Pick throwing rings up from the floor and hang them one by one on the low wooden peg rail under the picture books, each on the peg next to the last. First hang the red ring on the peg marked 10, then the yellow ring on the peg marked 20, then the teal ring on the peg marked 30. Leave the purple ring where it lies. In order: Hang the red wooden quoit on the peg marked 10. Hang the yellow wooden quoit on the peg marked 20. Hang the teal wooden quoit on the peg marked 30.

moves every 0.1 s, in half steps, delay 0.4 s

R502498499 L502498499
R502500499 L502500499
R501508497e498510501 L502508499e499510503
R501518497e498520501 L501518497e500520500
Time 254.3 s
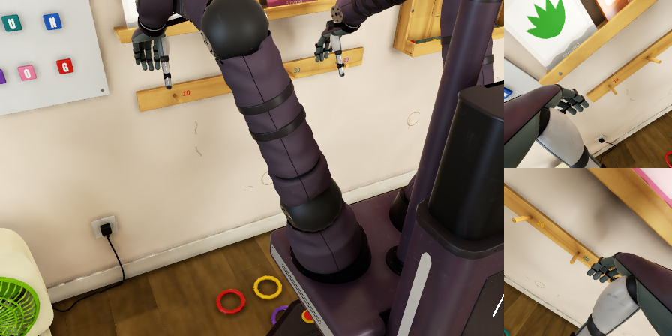C536 R559642588500600500458500591114t515476637i521609641m504609641r487610636l472611618e602554485 L439618519500600500542500409114t515524637i521391641m504391640r487390636l472389618e493553414

R501530497e500532500 L501530497e500532500
R502540499e500544500 L501540497e500542500
R502550499e499552503 L502550499e501550502
R502560499e497556503 L502560499e499556503
R499564498e495558504 L502564499e499556503
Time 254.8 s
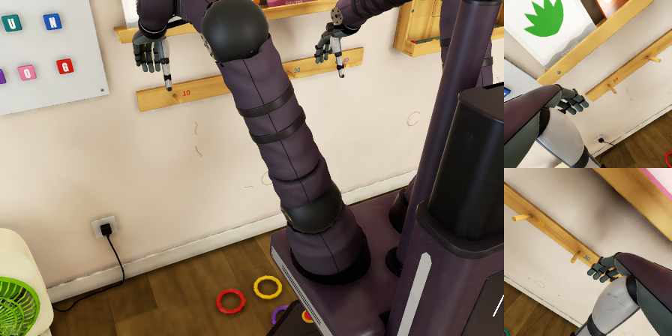C536 R559644588500600500458500591114t515476637i521609641m504609641r487610636l472611618e602555485 L439620519500600500542500409114t515524637i521391641m504391640r487390636l472389618e492554414

R499564498e495558504 L501564497e498556501
R501560497e497556503 L501558497e498556501
R502554499e500556500 L502552499e500556500
R502552499e500556500 L502552499e501556502
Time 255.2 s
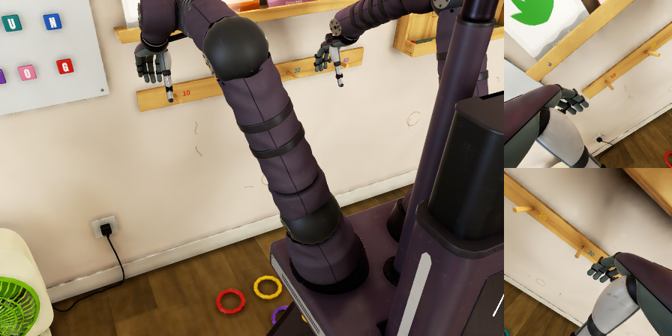C536 R559653588500600500458500591114t515476637i521609641m504609641r487610636l472611618e602562485 L439629519500600500542500409114t515524637i521391641m504391640r487390636l472389618e493562414

R502554499e500556500 L502554499e501556502
R501554497e500556500 L501554497e500556500
R501556497e498556501 L501554497e498556501
R501554497e500556500 L501552497e498556501
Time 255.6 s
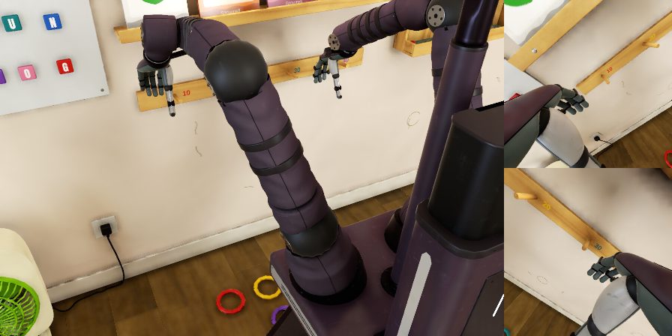C536 R559663588500600500458500591114t515476637i521609641m504609641r487610636l472611618e602571486 L439639519500600500542500409114t515524637i521391641m504391640r487390636l472389618e492571414

R502552499e500556500 L502552499e501556502
R502554499e500556500 L500554500e501556502
R500552500e500556500 L502552499e501556502
R500554500e498556501 L502554499e498556501
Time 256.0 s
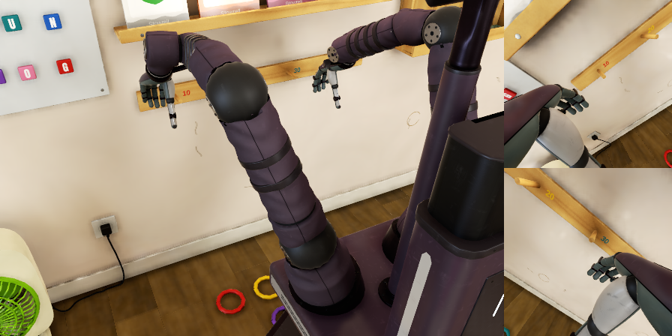C536 R559672588500600500458500591114t515476637i521609641m504609641r487610636l472611618e602580486 L439648519500600500542500409114t515524637i521391641m504391640r487390636l472389618e492580414

R500552500e500556500 L501552497e500556500
R502554499e500556500 L501554497e498556501
R501554497e500556500 L502554499e501556502
R501554497e500556500 L502554499e499556503
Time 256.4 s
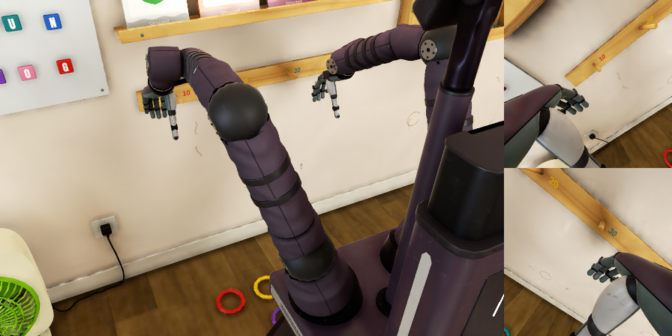C536 R559680588500600500458500591114t515476637i521609641m504609641r487610636l472611618e602589486 L439657519500600500542500409114t515524637i521391641m504391640r487390636l472389618e492589414

R501554497e500556500 L500554500e499556503
R502554499e498556501 L500554500e498556501
R502554499e498556501 L502552499e500556500
R500554500e498556501 L501554497e500556500
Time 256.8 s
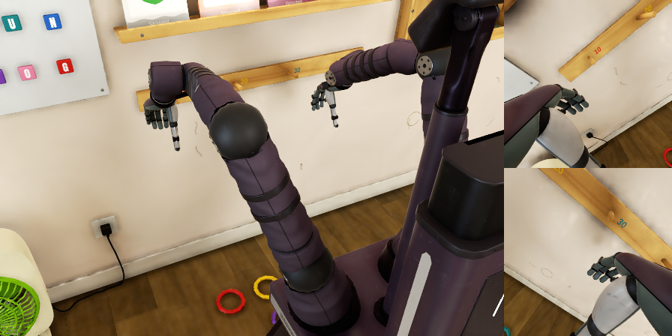C536 R559689588500600500458500591114t515476637i521609641m504609641r487610636l472611618e602598486 L439665519500600500542500409114t515524637i521391641m504391640r487390636l472389618e492597414

R500552500e500556500 L501552497e500556500
R502552499e500556500 L501552497e500556500
R502548499e502556499 L500548500e500556500
R501540497e505554496 L502540499e500554500
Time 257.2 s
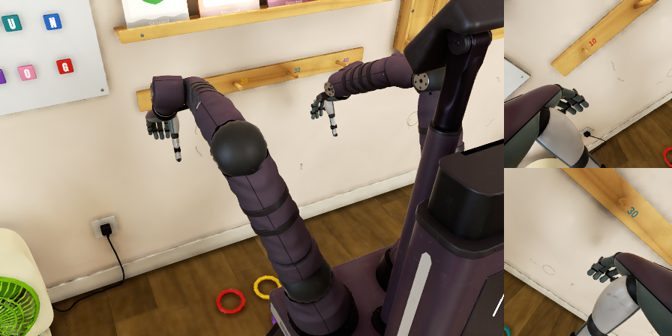C536 R559698588500600500458500591114t515476637i521609641m504609641r487610636l472611618e602607486 L439674519500600500542500409114t515524637i521391641m504391640r487390636l472389618e492606414

R499530498e504542499 L502528499e501542502
Re502526499 L502516499e500526500
hold
R502502499
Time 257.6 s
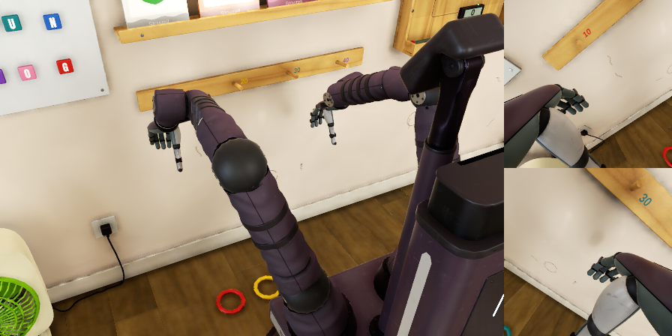C536 R559707588500600500458500591114t515476637i521609641m504609641r487610636l472611618e602616486 L439683519500600500542500409114t515524637i521391641m504391640r487390636l472389618e492615414

hold
hold
hold
L501504502t500499500i500501500m500501500r500501500l500501500
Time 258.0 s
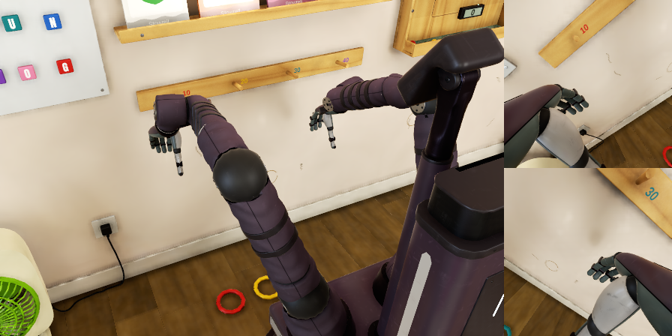C536 R559710588500600500458500591114t515476637i521609641m504609641r487610636l472611618e602621485 L439686519500600500542500409114t515524637i521391641m504391640r487390636l472389618e492621414

L503520514500506500500t500489502i500512500m500512500r500512500l501510503
L504544530499514498500l501511502
L508574552499524498500t500483501i500512500m500512500r500512500l500515501
L512600568499530498500t500486500i500512500m500512500r500512500l500512500
L512618574501532497500t500488500i500512500m500512500r500512500l500512500
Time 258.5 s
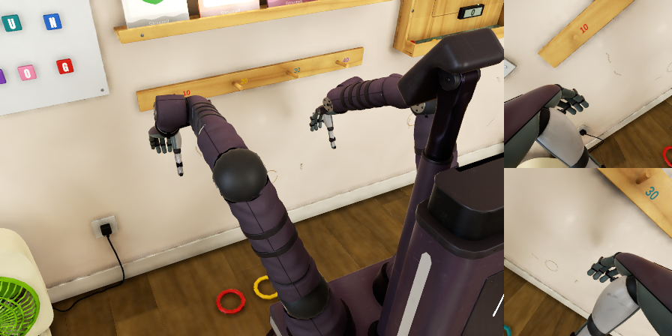C536 R559710588500600500458500591114t515476637i521609641m504609641r487610636l472611618e602621485 L439686519500600500542500409114t515523638i521392641m504391640r487391636l472390619e492621414

L514628574503532497500t500488500i500512500m500512500r500512500l500512500
L512632570505530496500t500489500i500512500m500512500r500512500l500512500
L513634567507528495500t500490500i500512500m500512500r500512500l500512500
L515636560507526495500t500493500i500512500m500512500r500512500l500512500
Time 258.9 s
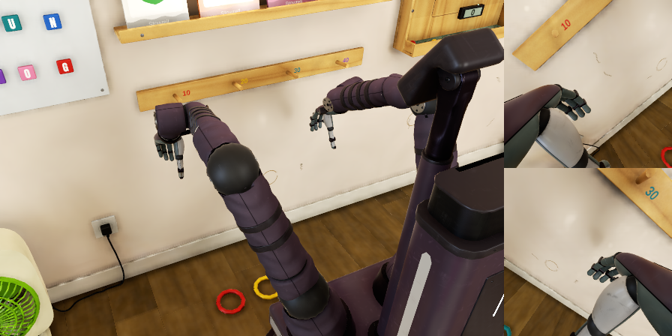C536 R559710588500600500458500591114t515476637i521609641m504609641r487610636l472611618e602621485 L440698528501600499530499404080t515504639i521409641m504409641r488408636l473409621e489623422

L516638556509524495500t500495500i500511500m500511500r500511500l500505500
L516640552509522497500t500496500i500505500m500505500r500505500l500504500
L516642545509520497500t500495500i500503500m500504500r500504500
L519644540510516499500t500502500i500503499r500501500
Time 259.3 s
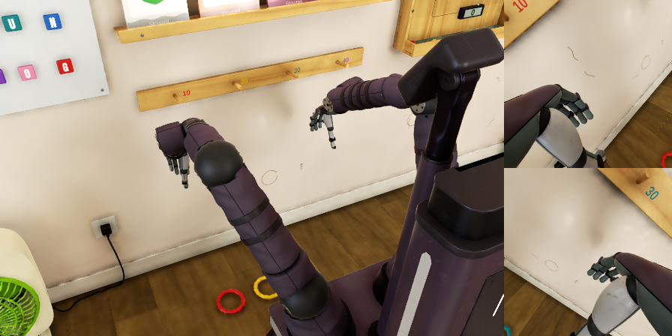C536 R559710588500600500458500591114t515476637i521609641m504609641r487610636l472611618e602621485 L442719539503600500513500401052t515491639i521425641m504424641r488424636l473424621e481630435

L518646534510514499500t501490499i500509498m500505499
L521648529510510499500t500496500i500502500m500501500
L523648524511508500500t501485498i500505499m500503499
L523648517511506500500t499502500i500495501m500498500
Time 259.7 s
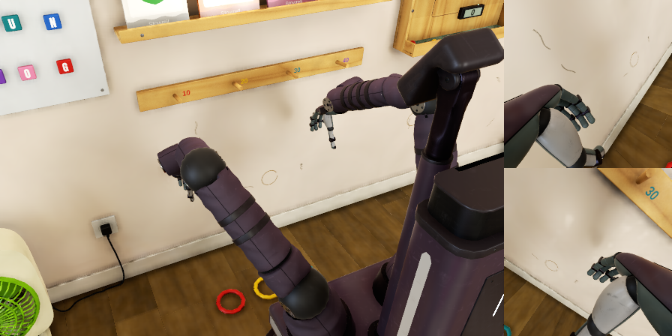C536 R559710588500600500458500591114t515476637i521609641m504609641r487610636l472611618e602621485 L445742548506600504500504400038t515485640i521433641m504433641r488432636l473430621e471641445

L525648510509504501500
L527648503507502502500
L529646498
L531648491503500503500
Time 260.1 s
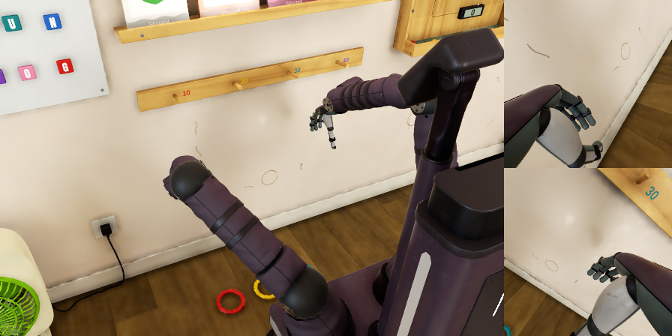C536 R559710588500600500458500591114t515476637i521609641m504609641r487610636l472611618e602621485 L448766553507599508494509401024t516476639i521439640m504436640r488433636l473430621e463655453

L533646486503498503500
L539646480501496504500
L541642473498496505500
L545640465496494506500
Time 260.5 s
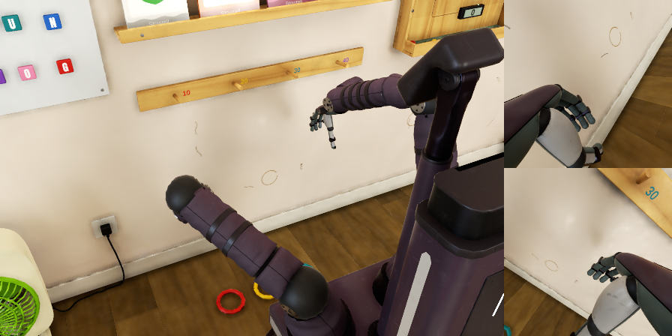C536 R559710588500600500458500591114t515476637i521609641m504609641r487610636l472611618e602621485 L452790554506599511493512401033t515482639i521434640m504434640r488433636l473430621e457670459

L548638462494494506500
L552634454491494505500
L555630451489494506500
L553614451489496504500
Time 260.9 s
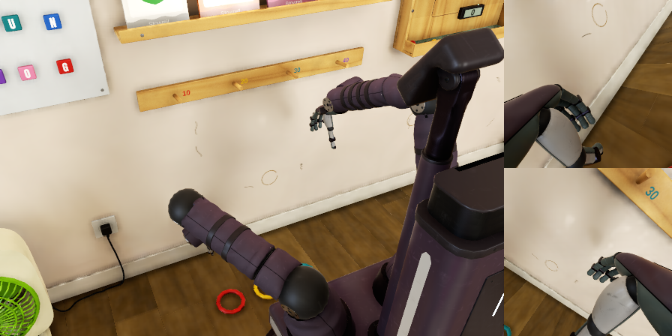C536 R559710588500600500458500591114t515476637i521609641m504609641r487610636l472611618e602621485 L458813551505599511494512401033t515482639i521434640m504434640r488433636l473430621e456685465

L548598455489496504500
L540576462491496503500
L534556469491498503500
L520534480
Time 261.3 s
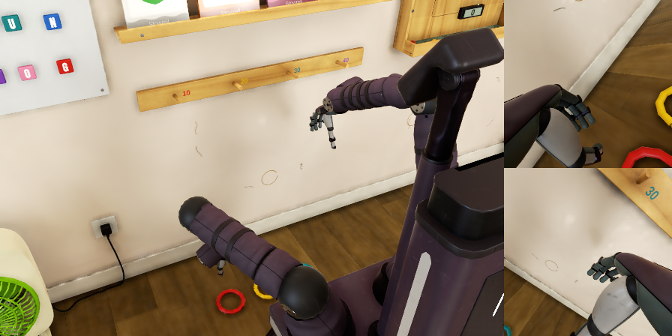C536 R559710588500600500458500591114t515476637i521609641m504609641r487610636l472611618e602621485 L466835543502600507498507400033t515482639i521434640m504434640r488433636l473430621e460698473

hold
hold
hold
hold
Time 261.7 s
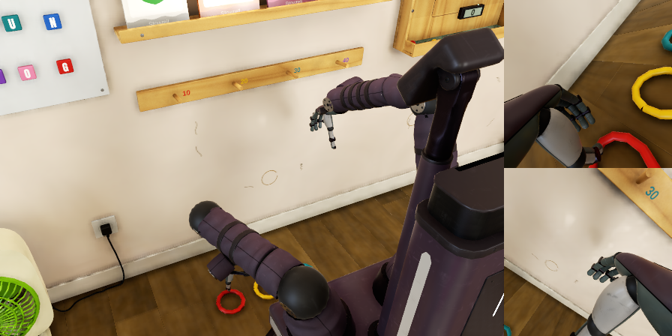C536 R559710588500600500458500591114t515476637i521609641m504609641r487610636l472611618e602621485 L472848537500600501499501400033t515482639i521434640m504434640r488433636l473430621e465706478

hold
hold
L500496500
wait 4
L501502502
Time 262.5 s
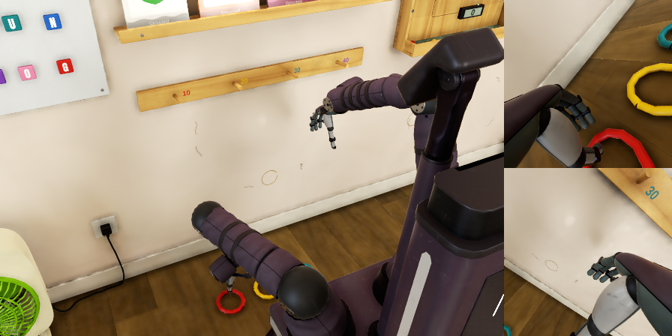C536 R559710588500600500458500591114t515476637i521609641m504609641r487610636l472611618e602621485 L473849536500600500499500400033t515482639i521434640m504434640r488433636l473430621e467708480

L501506504
L501512504
L500512506
L500512506t500499500i500502500m500502500r500502500l500502500
L499512504t500496500m500501500
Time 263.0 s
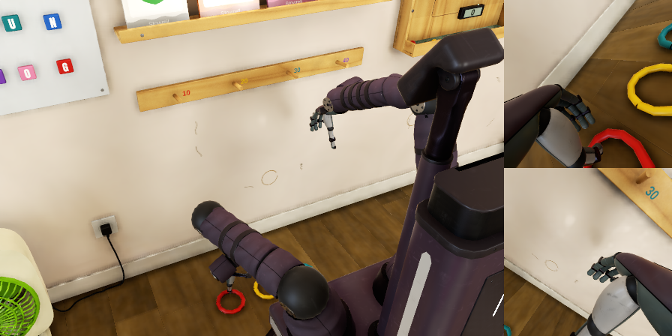C536 R559710588500600500458500591114t515476637i521609641m504609641r487610636l472611618e602621485 L473849536500600500499500400033t515482639i521434640m504434640r488433636l473430621e467707480

L501514502t500499500m500502500
L500514500t500495500i500502500
L500514500t500501500i500500501
L500514500i500499500e495520493
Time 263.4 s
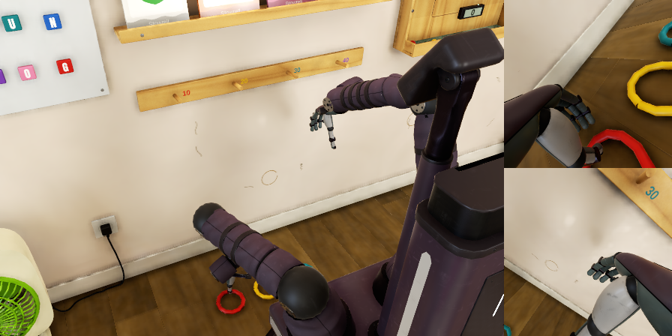C536 R559710588500600500458500591114t515476637i521609641m504609641r487610636l472611618e602621485 L473851537500600500499500400032t515481639i521435640m504435640r488434636l473431621e468710480

L500514500i500499500e495520493
L500514500e495522493
L500512500e502518499
L500514500
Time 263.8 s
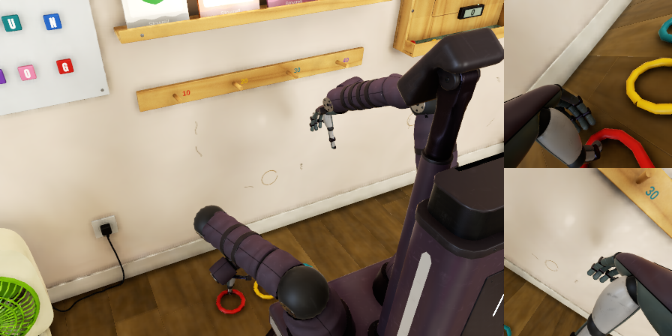C536 R559710588500600500458500591114t515476637i521609641m504609641r487610636l472611618e602621485 L473854537500600500499500400028t515479639i521436641m504436640r488435636l473432621e468712480

L500498500
hold
Lt500500501
hold
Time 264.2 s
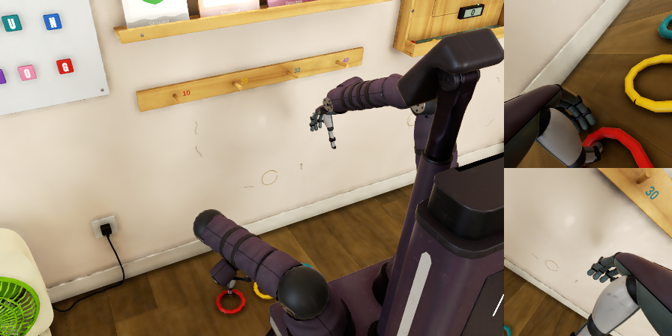C536 R559710588500600500458500591114t515476637i521609641m504609641r487610636l472611618e602621485 L473856538500600500499500400030t515481639i521436640m504436640r488435636l473432621e467715479

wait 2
Lt500496500i500504500m500503500r500504500l500504500
L501500497t500495500i500505500m500504501r500505500l500505500
Lt500494500i500505500m500504501r500505500l500505500
Lt500494500i500505500m500505500r500505500l500505500
